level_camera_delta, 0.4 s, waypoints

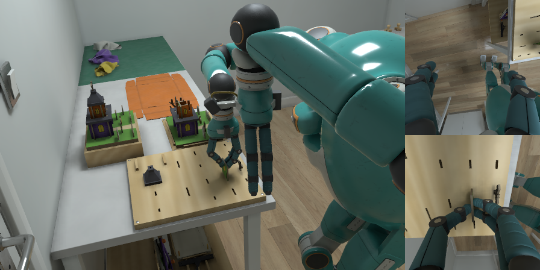R 22 581 895, -1 100 -1, 97 1 23, 0, tips 0 -9 145, 12 8 147, -12 8 147. L 68 359 548, 0 100 0, 1 0 100, 126, tips 0 75 145, 12 -74 147, -12 -74 147. Base. Camera 631, -4 48 88, 100 7 0

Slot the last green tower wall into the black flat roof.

R498472505t500509496i500493497m500493497 B500500500
